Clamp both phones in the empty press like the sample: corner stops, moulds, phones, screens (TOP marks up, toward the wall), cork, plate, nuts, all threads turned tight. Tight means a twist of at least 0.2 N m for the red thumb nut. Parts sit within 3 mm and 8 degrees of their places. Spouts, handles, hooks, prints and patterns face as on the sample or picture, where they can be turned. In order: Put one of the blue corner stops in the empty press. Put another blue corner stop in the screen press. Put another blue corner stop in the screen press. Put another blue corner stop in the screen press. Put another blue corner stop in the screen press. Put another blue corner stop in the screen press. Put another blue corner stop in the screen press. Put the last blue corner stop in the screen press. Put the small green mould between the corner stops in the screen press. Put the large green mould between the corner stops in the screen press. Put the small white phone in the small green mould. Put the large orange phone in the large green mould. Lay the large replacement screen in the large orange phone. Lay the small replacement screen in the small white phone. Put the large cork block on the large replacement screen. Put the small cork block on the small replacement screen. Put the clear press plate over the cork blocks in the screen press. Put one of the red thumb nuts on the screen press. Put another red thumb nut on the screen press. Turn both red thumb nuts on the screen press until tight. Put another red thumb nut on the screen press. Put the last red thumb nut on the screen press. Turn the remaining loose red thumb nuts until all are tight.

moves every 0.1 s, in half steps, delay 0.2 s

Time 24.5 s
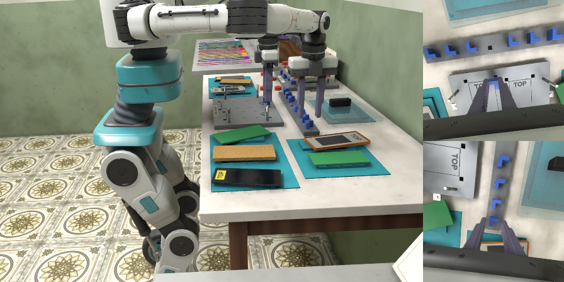C524 R572600511500600501600500500039e521522456 L549602563500600500500500400023e529506630

R502508500 L502504500
R500514500 L502510500500500498500
R500518500e502500502 L500514500
R500520500 L500514500
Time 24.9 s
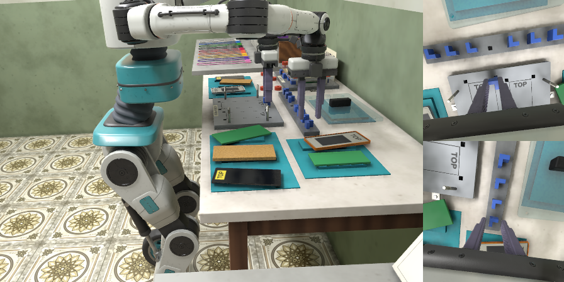C524 R572602511500600500600500501039e521523457 L549603563501600500500500400023e529506630

R502520500 L500512500
R500518500 L500514500
R500510498 L500508500
R500504500
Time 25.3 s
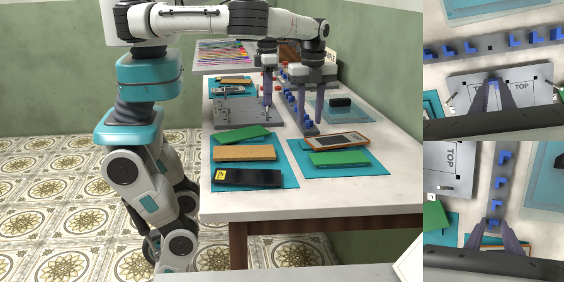C524 R572606511500600500600500501039e522524457 L549606563501600500500500400023e529507629

hold
R500500500
hold
R500500500500500500481 L500500500500500500510
L500500500500500500509
R500500500
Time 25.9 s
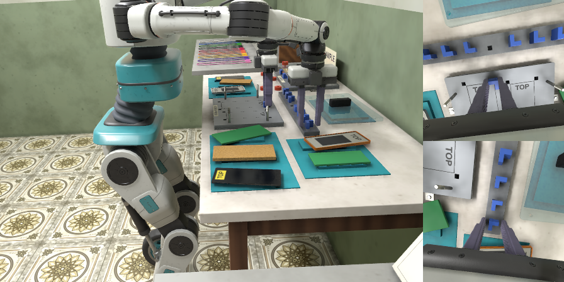C524 R572607510500600500600500501039e522524457 L549606563501600500500500400023e529508629

hold
hold
R500500500500500500494
R500498500 L500498500
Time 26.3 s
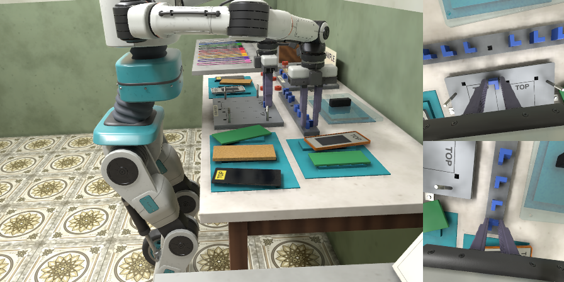C524 R572607510500600500600500501024e522524457 L549606563501600500500500400032e529508629

R500486500 L500486500
R500468502500502500500 L500472500500498500500
R495446507500508500500 L503458506500492500500
R488434517500520500500 L510454515500482500506
R475446539500544500500 L522468537500456500500
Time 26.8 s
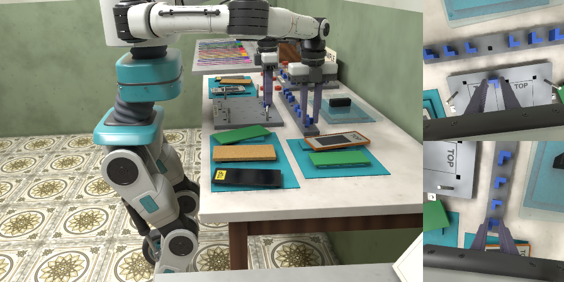C524 R572600511500600500600500498024e521521457 L549601564501600500503500400032e528505631

R460470562500566500500 L535488559500430500500
R450488579500582502500 L546500572500412502500
R448496584500590500500 L549500576500406502500
R445500586500594500500e518484549 L549500578500404500500e486494535
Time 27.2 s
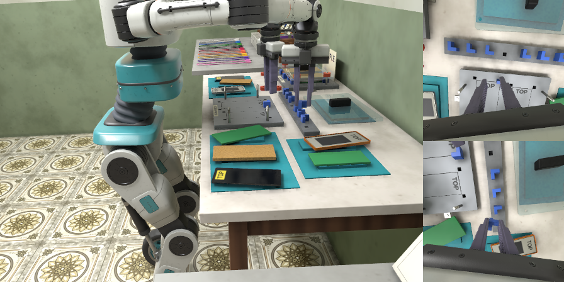C524 R564592523500600500589500454024e523517461 L556597575501600500548500412038e526502638

R445502586500594500500 L547500578500404500500e486492529
R446504584500594500500 L547504576500406500500
R448510578502590500500 L544512572500414500500
R460528562502570500500 L532518554502436500500
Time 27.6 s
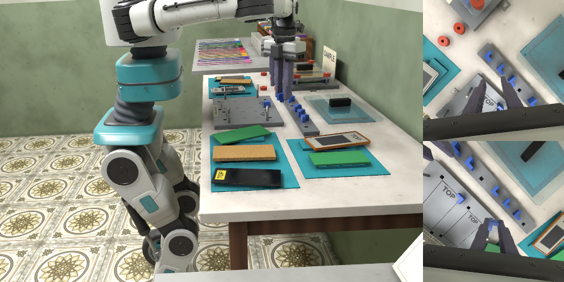C524 R554592540500600499547499412024e527514473 L566597590500600500591500458038e523502646

R473544541500548500500 L520518533502460500500
R487542521502526500500 L510512515500480498500
R495530507 L503504504500494498500
R498516500
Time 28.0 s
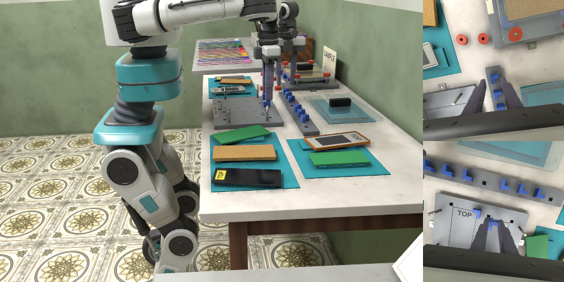C524 R546600552500600499501499400024e530517481 L572600600500600500600500501038e522504648

hold
R502500500
hold
R500500500 L500502500
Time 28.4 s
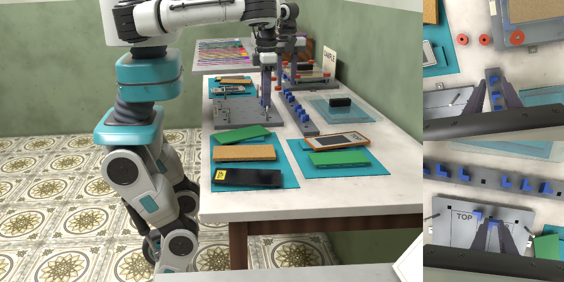C524 R546602552500600500501500400024e530518481 L572600600500600500600500501038e522503648

R500502500500502500500 L500504498
R502506500 L500508498500502500500
R502510500 L500514500
R502514500 L500518500
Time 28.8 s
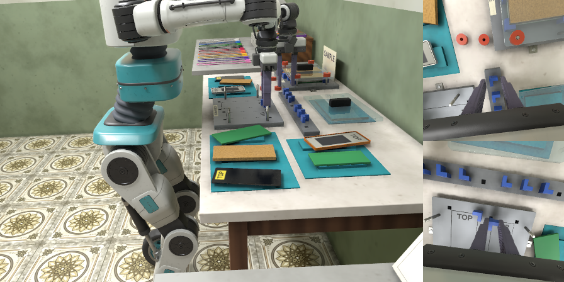C524 R546603552500600500500500400024e530518481 L572601600500600500600500500038e522504648

R500514500 L500520500
R500514500 L500520500
R500516500 L502516500
R502512500 L502512500
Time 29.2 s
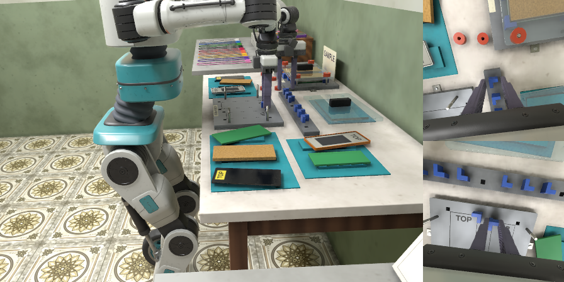C524 R546605552500600500500500400024e530520481 L572605600500600500600500500038e523506647

R502504500
hold
hold
R502502500500500500510 L500500500500500500481
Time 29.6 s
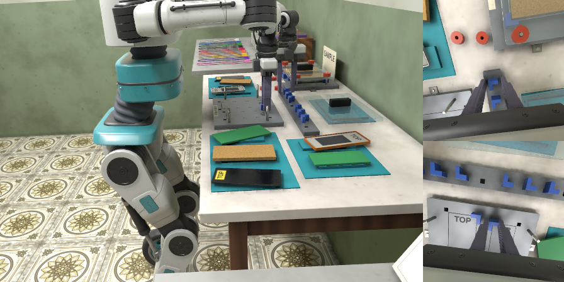C524 R546606552499600500500500400023e530521481 L572607600500600500600500500038e524507647

R502502500500500500509
hold
hold
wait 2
R498496500 L500498500
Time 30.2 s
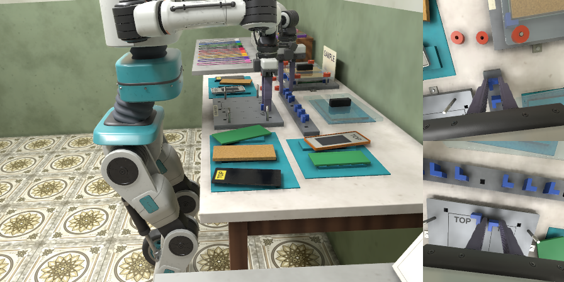C524 R546607552499600500500500400032e530521481 L572607600500600500600500500024e524507647

R500482500 L500484500500500500494
R502466498 L498464500500502500500
R505456493 L493438493500516500500
R512454483500500500506 L484424486500534502500
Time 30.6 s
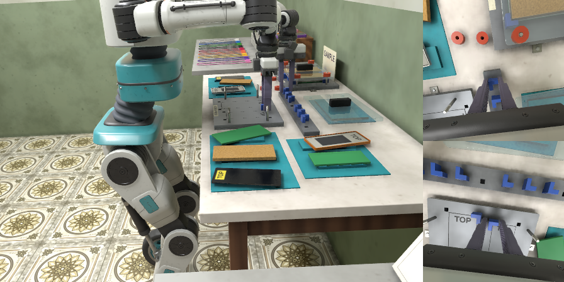C524 R546603552499600500500500400032e530519481 L572603600501600500600499499023e523505648

R531470461 L467440474502564502500
R552488440 L454466464502588500500
R565500425 L448488460500600500500e496490502
R568502420 L447496457500604502500e500496496
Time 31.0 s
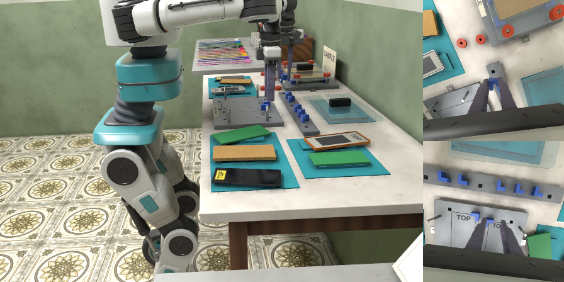C524 R553596544500600500500500400038e528516474 L565591595501600501590500455023e520499650

R568504420 L447500457500606502500e502502496
R563508425498498498500 L446504459500602502500e505504495
R547514445 L456506464500586500500
R528518467 L465514474500566500500
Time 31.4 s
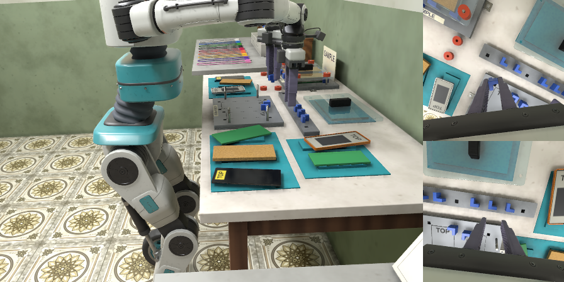C524 R566597529499600500500500400038e525518466 L555590587500600501541500409023e520499649

R512514485 L480536485498538502500
L493554495498514502500
L500552500
L502536500
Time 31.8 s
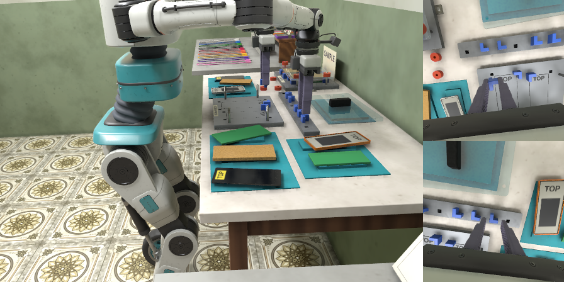C524 R571600522500600500501500400038e525519465 L549596582500600500500500400023e523503647

L502518500
hold
hold
hold
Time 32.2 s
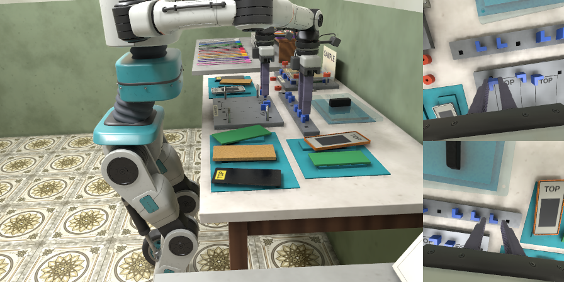C524 R571600522500600500501500400038e525519465 L549602582500600500500500400023e524506647

R500504500500502500500 L500502498
R502508498 L500506498
R502516498 L500510498
R500520500 L500512500
R498522500 L500514500
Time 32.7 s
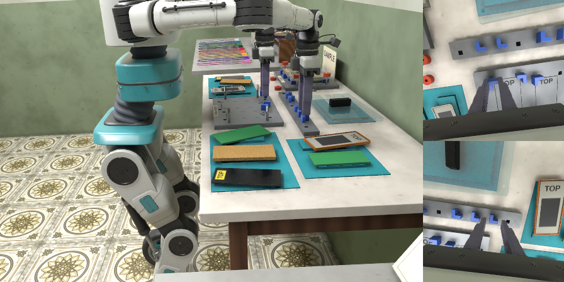C524 R571601522500600500500500400038e525520465 L549603582500600500500500400023e524506646

R500522500 L500514500
R502518500 L500510500
R500510500 L500506500
R500504500
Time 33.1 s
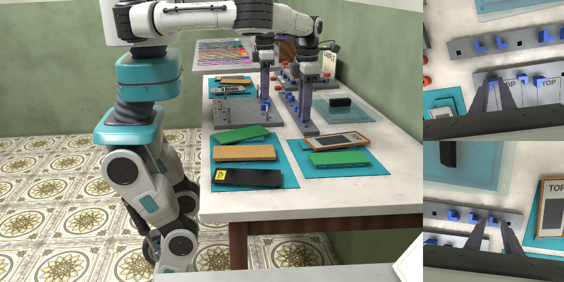C524 R571606522500600500500500400038e525522465 L549606582500600500500500400023e524508646

hold
hold
hold
R498500500500500500481 L500502500500500500510
L500502500500500500509
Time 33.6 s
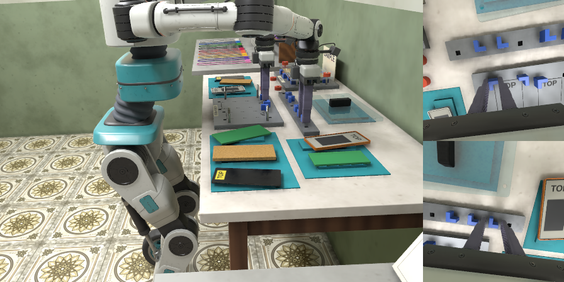C524 R571607522500600500500500400038e525522465 L549607582500600500500500400023e524508646

hold
hold
L500500500
hold
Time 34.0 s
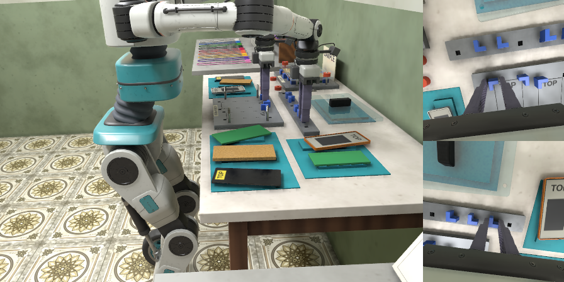C524 R571607522500600500500500400024e525522465 L549607582500600500500500400032e525508646

R500494500500500500494 L500492500
R500484500 L500482500
R500462500 L500464500
R498440500500498500500 L500444500
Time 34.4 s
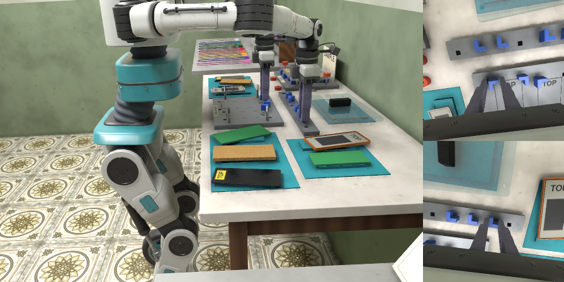C524 R571604522500600500500500400023e525522465 L549604582500600500500500400032e524507646

R483424504500488500500 L500438500e488464503
R465420508500474502500 L504446500
R444432511500458502500e486460482 L518466504502500500506
R425454517500444502500e484466480 L537486509
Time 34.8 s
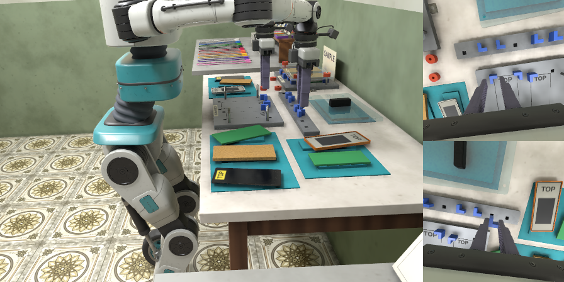C524 R567590523501600500510500400023e524514463 L549593582501600500500500400032e522500647

R415476520500436502500 L557508513
R411492519500432502500 L575526515
R411500519500432502500 L576536517
R413502520500432502500 L563542514
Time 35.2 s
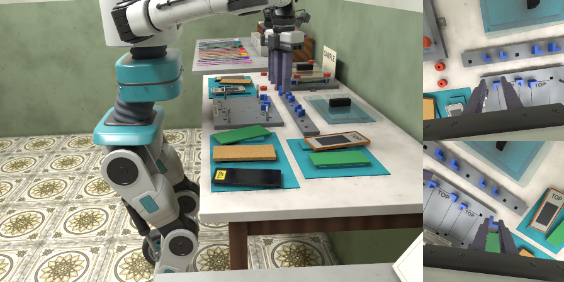C524 R547583528501600500559499419023e520509458 L563595585500600500500500400038e524504645

R411504519500432502500 L543534509
R411512521500434502500 L522518505
R411528521502434502500 L508506503
R413546520502434502500
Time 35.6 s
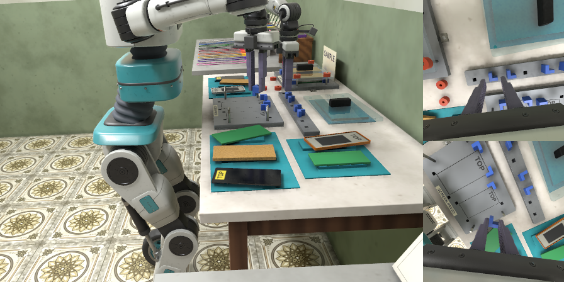C524 R528585532501600499591499458023e520510458 L571600586500600500500500400038e526509642

R423560517500442502500e516522520
R440564515500456502500
R461554509500472500500
R481538504502486500500
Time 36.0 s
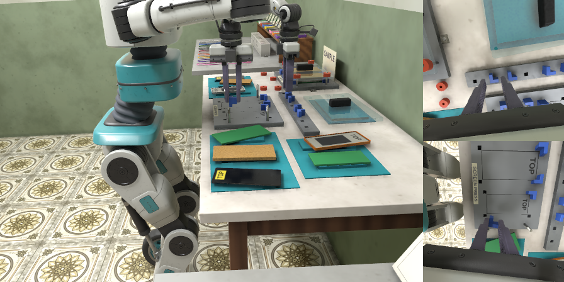C524 R514596536500600500600500494023e524515463 L571601587500600500500500400038e526509642

R496520502
hold
hold
R500500500
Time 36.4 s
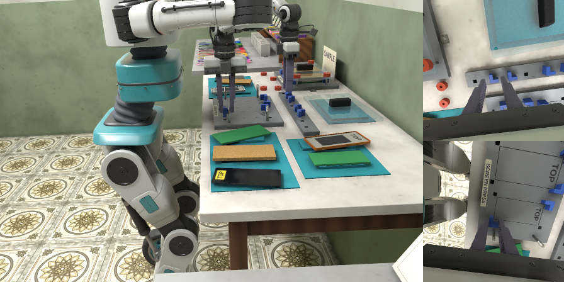C524 R512602536500600500600500500023e524519464 L571600587500600500500500400038e526509642

hold
L500502498
R500504500 L500506496498500500500
R500508498 L502512496
R500512500 L500516500
R500514500 L500520500
